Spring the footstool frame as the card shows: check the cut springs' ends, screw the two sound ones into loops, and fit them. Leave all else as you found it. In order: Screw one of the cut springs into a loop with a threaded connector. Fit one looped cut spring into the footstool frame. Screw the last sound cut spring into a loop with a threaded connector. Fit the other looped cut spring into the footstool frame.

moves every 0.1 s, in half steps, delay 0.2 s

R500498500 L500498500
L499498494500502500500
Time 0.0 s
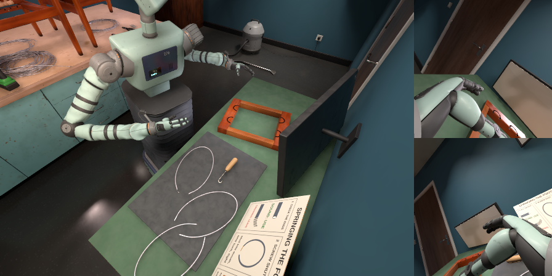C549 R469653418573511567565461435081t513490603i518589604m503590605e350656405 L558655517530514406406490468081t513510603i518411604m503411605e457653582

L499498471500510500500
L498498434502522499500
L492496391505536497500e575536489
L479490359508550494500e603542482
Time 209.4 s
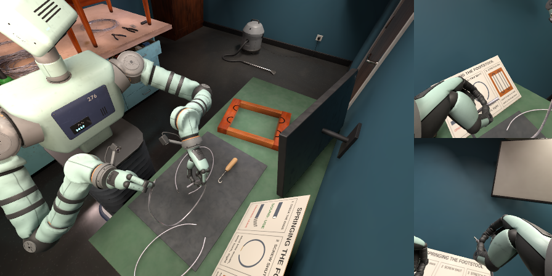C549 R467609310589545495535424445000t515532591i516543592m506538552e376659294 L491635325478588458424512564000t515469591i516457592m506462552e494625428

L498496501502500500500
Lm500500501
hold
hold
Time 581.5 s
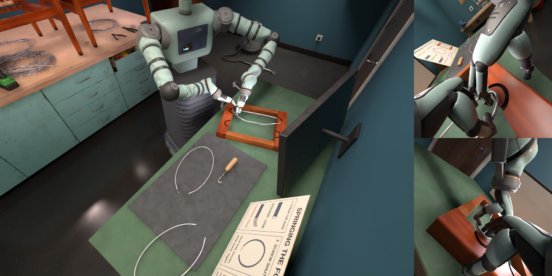C549 R534694483523597492592476470066t513500605i518579605m504579605e457631441 L547697479492600502526500597018t512482591i514439592m505464562e595618553

hold
R495498503498500493500t500502500i500496501m500497500
R495498505497500489500t500504501i500495501m500498500 Lt505500500
R495498505498500491500t501519500i500486501m500494500
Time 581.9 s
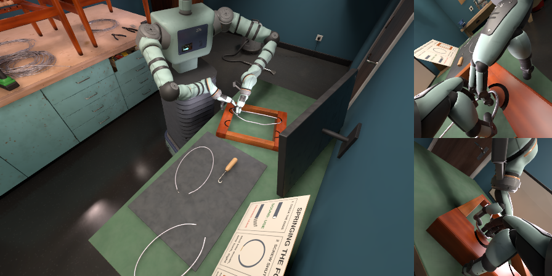C549 R534694483523597492592475470066t513500605i518579605m504579605e457631441 L547697479492600502526500597018t513482590i514439591m505464562e595618553

R496496501497500495500t500504500i500496500m500496500e502498500
Rm500496500
R498498501499500498500t500503499i500497499 Lt503501501
R496498501499500496500t500506500i500495500m500496500 L495496503
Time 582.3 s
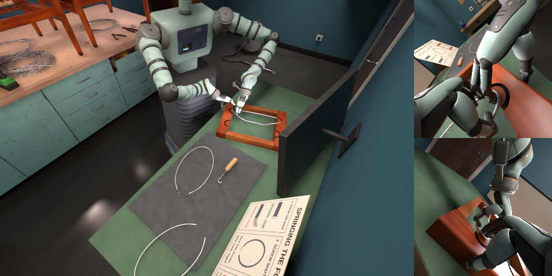C549 R534694484528595490591470471053t513508605i518572606m504575605e455633441 L547697479492600502526500597017t515482590i514440591m505464562e595618553

R493498502t500509500i500494500m500495500 L493494502
R493498502500500498500t500510499i500492500m500494499 L496490501t502501501
R494498501500500498500t500511499i500492499m500493499 L498486501
R494498501t500512498i500491499m500493499 L500482500
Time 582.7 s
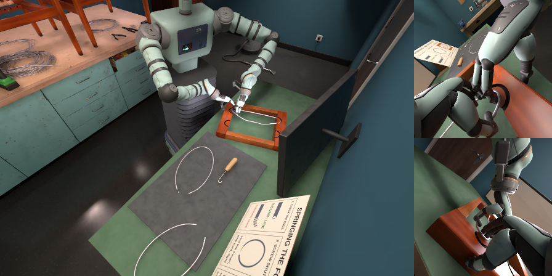C549 R534695484530595489590468471050t513510605i518571606m504573606e455634441 L547696479492600502526500597017t515482590i514440591m505464562e595618553

Rt501513498i500490499m500492499 L505478497
Rt501514498i500488499m500491499 L509474496t498500499
Rt501515498i500487499 L511472497e505470495
Rt501516498m499490499 Le503478495
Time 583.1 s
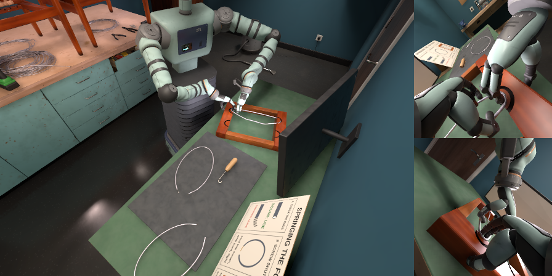C549 R534695484531595490590467471047t513512604i518570605m504572605e454634441 L548692478492600502526500597018t517482591i514439591m505464562e595615553

Rt501517497i500486498 L498492500t499500500
Rt501518497i500485498m499489498
Rt501520496i500484498
Rt501521496m500488498
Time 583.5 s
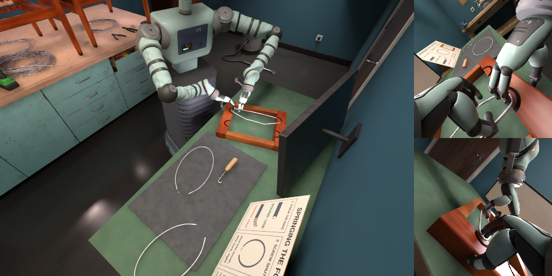C549 R534695484531595490590467471047t513512605i518570606m504572606e454634441 L549689478492600502526500597018t514482590i514439591m505464562e596611553

Rt501522495i500483497
Rt501523495i499482497m500487498
L495496503
Rt501521496i499483497m499488498
Rt501519496
Rt501518497i500485498m500489498
Rt501516497i500486498
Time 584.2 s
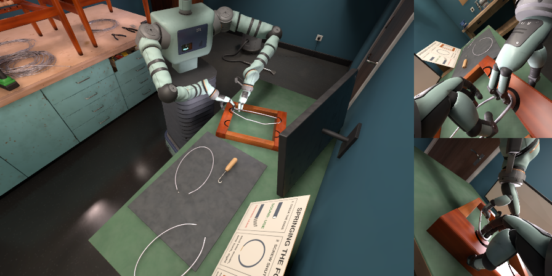C549 R534695484531595490590467471046t513512605i517569605m504572606e454634441 L549689478492600502526500597018t514482590i514439591m505464562e596611553

R494498501499500496500t501517497
R494496501496500491500t501518497i500485498
R494496501496500491500t502527493i500479496m500485497
R494496501498500491500t502533491i500477495m500485497
Rt502532490i500477494m500487497 L498498500
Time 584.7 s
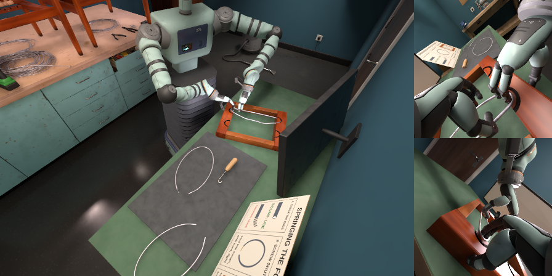C549 R533695484534593488589464472042t513513604i517567605m504568605e453635441 L549689478492600502526500597018t514482590i514439591m505464562e596611553

R496498499499500496500t502528493i499480496
Rt501522495i499484497m499490498
Rt500516497i500488498m499492499
Rt500513498i500490498m499493499
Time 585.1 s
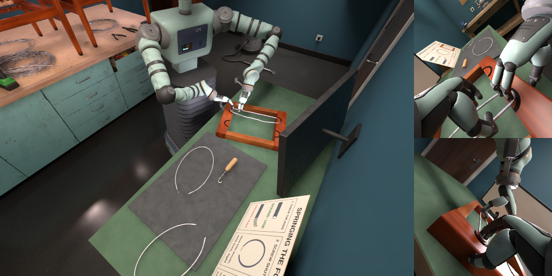C549 R533695484537592488587461472038t514515604i517565605m504566605e451637442 L549690478492600502526500597018t514482590i514439591m505464562e596611553

R496498499499500498500t500511499i500491499m500494500
Rt499505500i500497500m500499500
Rt500510499i501494499m500497499
R496500501
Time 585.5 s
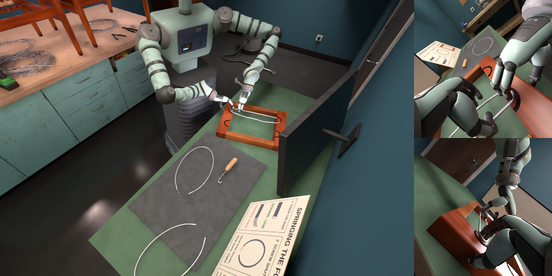C549 R533694484538592487587460472040t514513605i517566606m504566606e451637442 L549690478492600502526500597018t514482590i514439591m505464562e596611553

hold
R496498501
Ri500492499
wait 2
R496498501
R494498501500498500500
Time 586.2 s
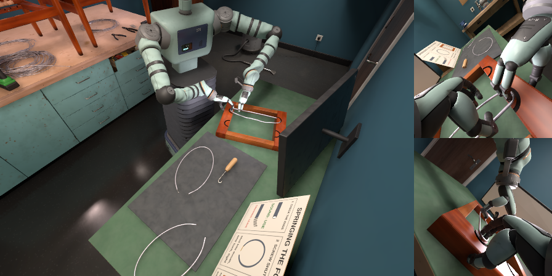C549 R532695484538592487587460472041t514514605i518568606m504568606e451637442 L549690478492600502526500597018t514482590i514439591m505464562e596611553

hold
R493498502
R493500502
hold
hold
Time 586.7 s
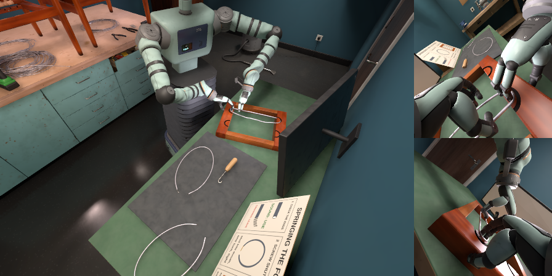C549 R532695484538592487588460473041t514515605i517569606m504569606e451637442 L549690478492600502526500597018t514482590i514439591m505464562e596611553

R493500502500500498500
hold
hold
hold
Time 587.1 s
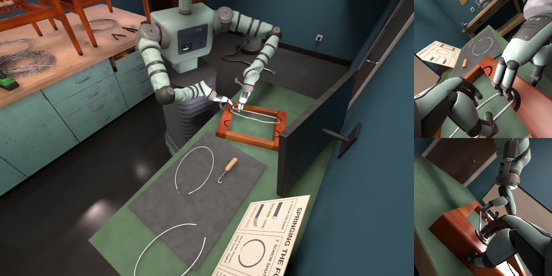C549 R532695484538592487587460473041t513516605i517569606m504569606e451637442 L549690478492600502526500597018t514482590i514439591m505464562e596611553

hold
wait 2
R496500501
hold
hold
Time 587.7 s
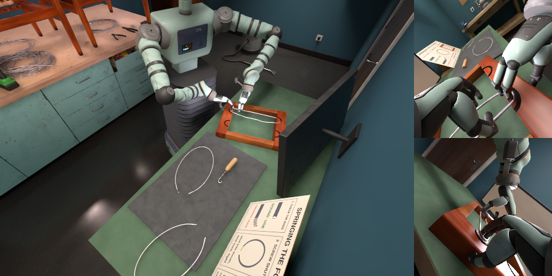C549 R532695484538591487587460473041t513516605i517569606m504569606e451638442 L549690478492600502526500597018t514482590i514439591m505464562e596611553

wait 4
L493494513492488498500
L490490524486476497500
L491488529483472496500
L490488526481470493500
